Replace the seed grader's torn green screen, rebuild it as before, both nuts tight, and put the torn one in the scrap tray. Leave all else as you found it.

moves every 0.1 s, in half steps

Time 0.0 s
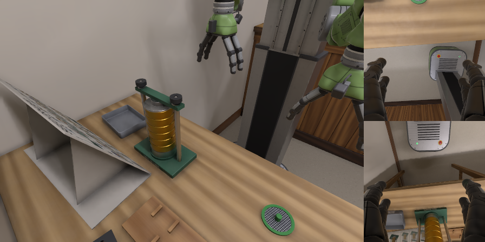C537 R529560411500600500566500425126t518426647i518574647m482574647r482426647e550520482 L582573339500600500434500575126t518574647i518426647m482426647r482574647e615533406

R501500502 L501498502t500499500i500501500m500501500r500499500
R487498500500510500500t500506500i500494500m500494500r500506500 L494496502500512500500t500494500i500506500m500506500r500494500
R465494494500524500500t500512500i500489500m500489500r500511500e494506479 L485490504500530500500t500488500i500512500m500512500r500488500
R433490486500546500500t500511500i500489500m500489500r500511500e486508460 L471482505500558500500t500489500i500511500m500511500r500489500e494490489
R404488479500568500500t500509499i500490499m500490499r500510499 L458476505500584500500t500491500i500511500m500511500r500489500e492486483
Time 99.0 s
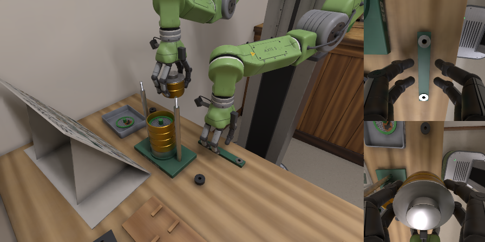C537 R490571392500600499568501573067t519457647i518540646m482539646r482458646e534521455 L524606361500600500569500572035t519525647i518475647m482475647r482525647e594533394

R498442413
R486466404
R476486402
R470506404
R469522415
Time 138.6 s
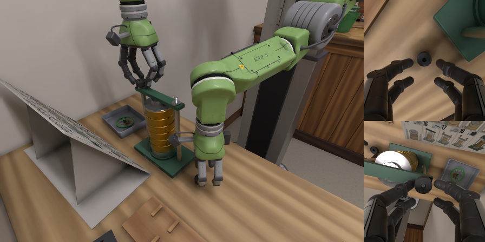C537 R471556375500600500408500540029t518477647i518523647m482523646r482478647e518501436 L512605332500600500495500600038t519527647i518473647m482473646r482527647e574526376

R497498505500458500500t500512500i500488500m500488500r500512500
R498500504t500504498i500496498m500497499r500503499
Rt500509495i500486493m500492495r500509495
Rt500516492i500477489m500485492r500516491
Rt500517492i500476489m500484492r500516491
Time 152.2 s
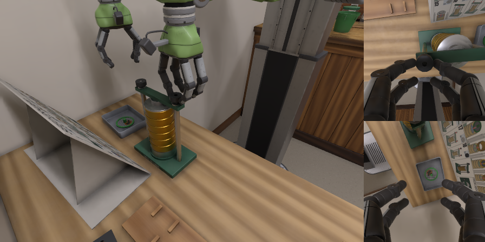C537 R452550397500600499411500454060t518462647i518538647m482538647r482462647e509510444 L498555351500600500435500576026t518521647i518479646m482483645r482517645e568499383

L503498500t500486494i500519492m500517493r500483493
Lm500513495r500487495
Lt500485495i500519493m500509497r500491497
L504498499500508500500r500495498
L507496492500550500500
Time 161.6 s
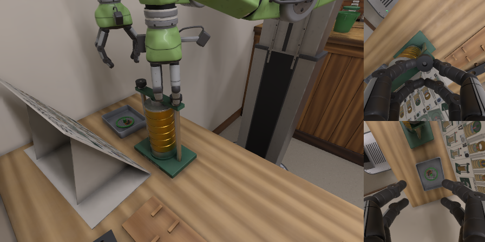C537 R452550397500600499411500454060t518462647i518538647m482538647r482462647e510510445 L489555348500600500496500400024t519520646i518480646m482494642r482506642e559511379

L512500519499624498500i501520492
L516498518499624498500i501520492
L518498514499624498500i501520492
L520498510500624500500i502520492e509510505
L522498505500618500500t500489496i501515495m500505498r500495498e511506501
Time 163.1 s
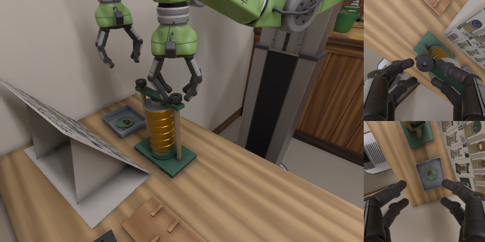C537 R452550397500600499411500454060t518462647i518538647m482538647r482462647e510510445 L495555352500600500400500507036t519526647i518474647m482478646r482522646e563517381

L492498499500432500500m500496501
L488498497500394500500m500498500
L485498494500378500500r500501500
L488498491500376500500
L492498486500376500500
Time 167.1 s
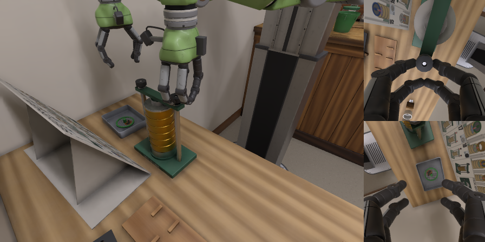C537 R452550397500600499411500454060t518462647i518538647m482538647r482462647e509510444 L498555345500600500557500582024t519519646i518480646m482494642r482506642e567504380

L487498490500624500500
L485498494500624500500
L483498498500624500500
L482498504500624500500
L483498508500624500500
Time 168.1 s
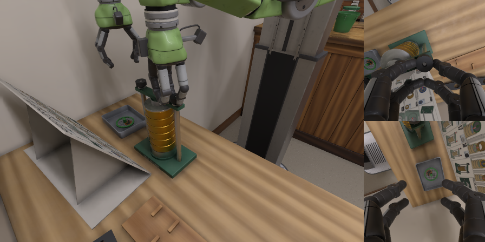C537 R452550397500600499411500454060t518462647i518538647m482538647r482462647e510510445 L490555346500600500531500405024t519520647i518480646m482494642r482506642e559510378

L505498522500624500500
L509498521500624500500
L512498519500624500500
L515498516500624500500
L520498512500624500500
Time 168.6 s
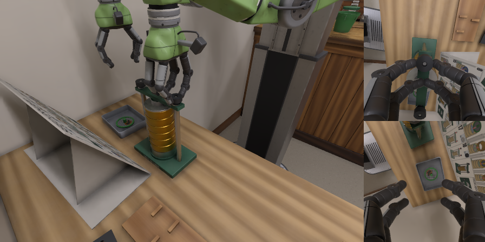C537 R452550397500600499411500454060t518462647i518538647m482538647r482462647e510510445 L491555351500600500428500430024t519520647i518480646m482494642r482506642e560515380

L522498508499624498500e510510503
L519498505499608498500t500492497i500511496m500503499r500497499e510500503
L517498502500578500500t500499500i500501500m500501500r500499500e507498499
L511498501500546500500t500501500i500499500m500499500r500501500
L507498499500520500500t500501500i500499500m500498500r500502500
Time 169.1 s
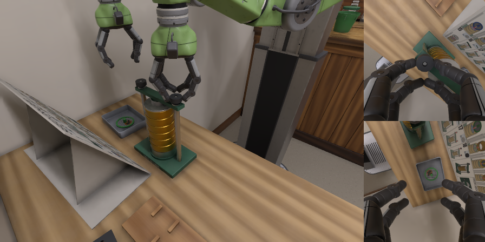C537 R452550397500600499411500454060t518462647i518538647m482538647r482462647e510510445 L495555353500600500400500505027t519522647i518479647m482493642r482507642e563516382

Lt500501500i500498500m500498500r500502500
Lt500502500i500497500m500497500r500503500
Lt500505499i500495500m500489502r500511502
Li500497500m500487503r500513503
Lt500501500m500488503r500512503
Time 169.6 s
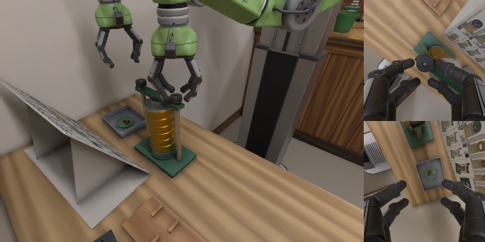C537 R452550397500600499411500454060t518462647i518538647m482538647r482462647e510510445 L495556352500600500400500507036t519526646i518474647m482483644r482517644e563517381

L501498502500492500500m500492502r500508502
L494498499500450500500
L488498497500406500500m500497501r500503501
L486498496500382500500
L487498493500376500500
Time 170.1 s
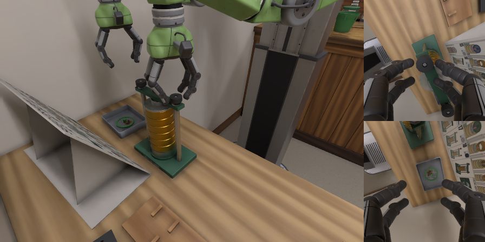C537 R452550397500600499411500454060t518462647i518538647m482538647r482462647e510510445 L492556352500600500412500453035t519526647i518474647m482475646r482525646e561513381

L489498489498376501500
L493498485498376501500
L498498484500376503500
L501498482501376502500
L505498483501376502500
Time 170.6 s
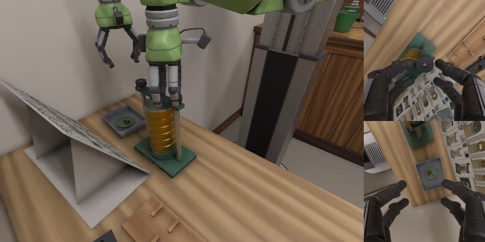C537 R452550397500600499411500454060t518462647i518538647m482538647r482462647e510510445 L490556348500600500503500400035t519525647i518474647m482475646r482525646e560506379

L509498483500376500500e500488490
L513500484500378500500
L516498488500376500500
L518496491498376501500
L521498494500376500500
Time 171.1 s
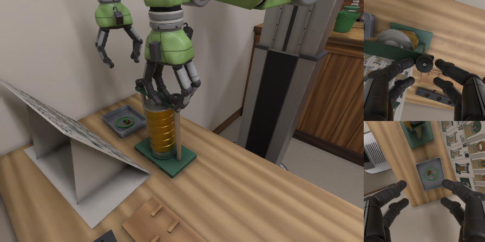C537 R452550397500600499411500454060t518462647i518538647m482538647r482462647e510510445 L492556344500600500591500459035t519525647i518474647m482475646r482525646e562502378

L522498498500376500500
L521500504500378500500
L521498507500378500500
L519498511500376500500e512496506
L516498513500376500500e511504507
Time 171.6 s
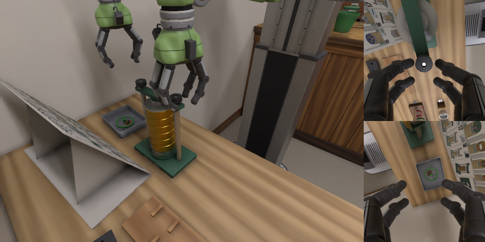C537 R452550397500600499411500454060t518462647i518538647m482538647r482462647e510510445 L497555345500600500577500563035t519525647i518474647m482475646r482525646e566499379

L514500517500376500500e509506508
L509498518500376500500e506498508
L506500521500376500500e503504508
Re498502497 L500498520500376500500e501498507
L499500518500382500500t500497500i500503500m500502500r500498500e497502505
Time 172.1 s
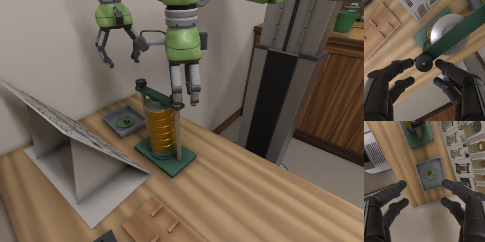C537 R452550397500600500411500454060t518462647i518538647m482538647r482462647e510510445 L499556349500600500478500597035t519525647i518474647m482475646r482525646e569500382

L497498512500408500500t500491500i500509500m500508500r500492500
L499500508500442500500t500487500i500512500m500511500r500488500
L498496504500472503500t500497500i500508500m500508500r500492500
Lt500494496i500510496m500505497r500494497
L503498500500498500500t500487494i500519491m500512494r500488494
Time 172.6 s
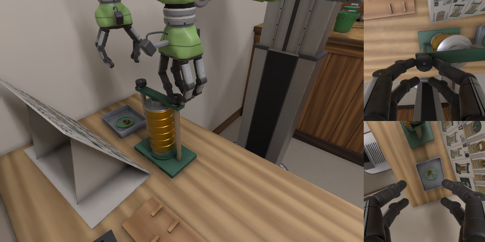C537 R452550397500600499411500454060t518462647i518538647m482538647r482462647e509510444 L498555351500600500435500576026t518521647i518479648m482485646r482514646e569499383

Lt500482492i500525488m500517491r500483491
Lr500487493
Lt500480492i500526489m500510496r500490496
L503496500
L505496496500526500500
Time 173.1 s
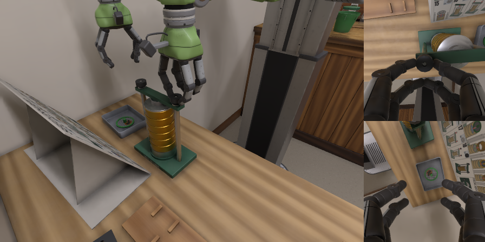C537 R452550397500600499411500454060t518462647i518538647m482538647r482462647e510510444 L498556351500600500436500577023t518519647i518480647m482494641r482505642e568499383

L507496489500572500500
L508496484500608500500
Re498498497 L505496481500620503500e494524489
L501496482500624503500
L496496482500622500500
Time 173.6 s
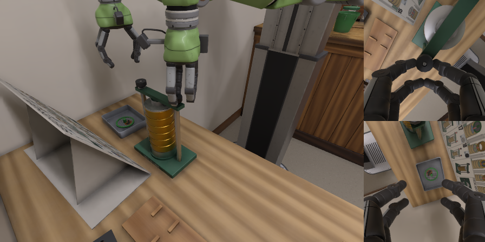C537 R452550397500600499411500454060t518462647i518538647m482538647r482462647e510510445 L499556347500600500527500596023t518519647i518480647m482494642r482505642e568503381

L493496485500622500500
L490496487500622500500
L487496490498622501500
L485496494500622500500
L483496498500622500500
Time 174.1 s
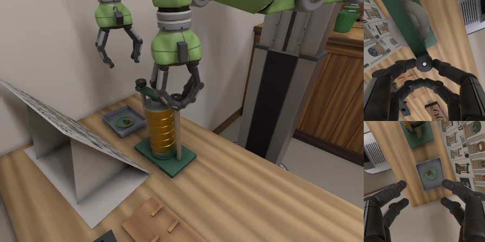C537 R452550397500600499411500454060t518462647i518538647m482538647r482462647e510510445 L495556343501600500598500521023t518519647i518480647m482494642r482505642e564506378

L484498502500624500500
L485496507501624502500
L486496511500622500500
L488496514500622500500
L491496517500622500500
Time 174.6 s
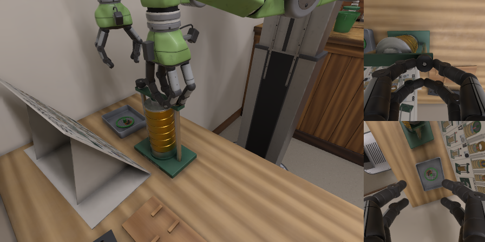C537 R452550397500600500411500454060t518462647i518538647m482538647r482462647e510510445 L490556345500600500563500422023t518519647i518480647m482494642r482505642e560508378

L495498519500622500500
L499498521500622500500
L503496520500622500500
L508496519500622500500
L512498519499622498500
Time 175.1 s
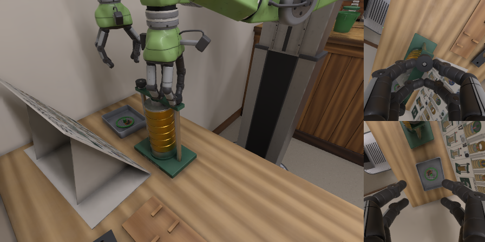C537 R452550397500600499411500454060t518462647i518538647m482538647r482462647e510510445 L490556350499600500460500409023t519519647i518480647m482494642r482505642e559513379

L515498516499622498500
L517496512499614498500
L517496509500598500500
L515496506500578500500
L512496503500558500500e503496498
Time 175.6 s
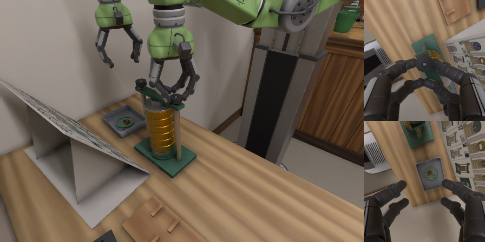C537 R452550397500600499411500454060t518462647i518538647m482538647r482462647e510510445 L493556352499600500404499472023t519519647i518480647m482494642r482505642e561517381

Re498498497 L510496503500538500500e503488500
L506496501500518500500
L504498502
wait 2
L503496500500502500500t499490497i500514495m500505498r500495498
L504492502t500501500i500501500m500501500r500499500
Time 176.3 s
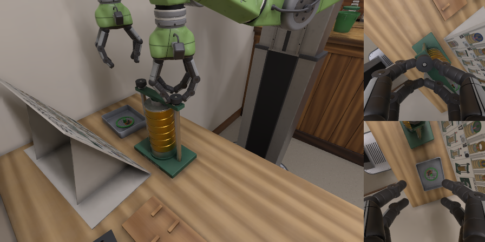C537 R452550397500600499411500454060t518462647i518538647m482538647r482462647e510510445 L493556352500600500401500483024t520519647i518480647m482494642r482505642e562516381

L504476502i500499500m500499500r500501500
L504460499i500501500m500500499r500500499
L514452492499498498500t500499499i500500499m500500499r500500499
L529456482499494498500t500504500i500496500m500491502r500510502
L560466460500490500500t499510500i500490500m500482504r500519504
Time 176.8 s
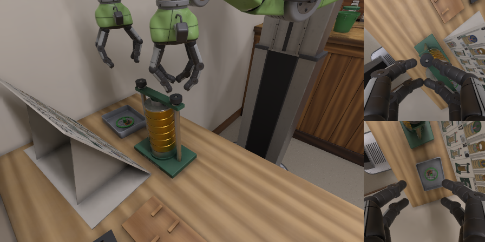C537 R452550397500600499411500454060t518462647i518538647m482538647r482462647e510510445 L496547351500600499402500482027t520522646i518479647m482491642r482509642e563511380

L588478441500486500500t499514500i500486500m500477504r500524504
L604488428502482499500t499514500i500486500m500479503r500522503
L604494428502482499500t500508500i500491500m500486501r500514501
L582500443502486499500m500492500r500508500
L557500463499492498500m500496500
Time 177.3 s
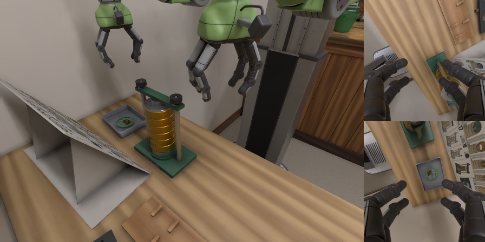C537 R452550397500600499411500454060t518462647i518538647m482538647r482462647e510510445 L519544334499600500405499469059t519538647i518463647m482464646r482536647e577510377

L528500483499496498500
L509500495
hold
hold
hold
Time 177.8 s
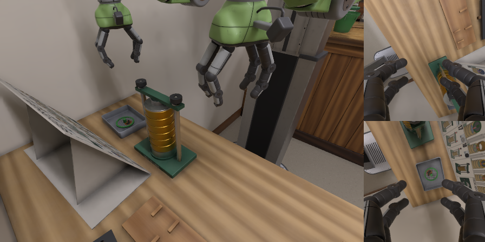C537 R452550397500600499411500454060t518462647i518538647m482538647r482462647e510510445 L522544332500600500406500467060t519538647i518462647m482462647r482538647e579510376

hold
hold
hold
hold
hold
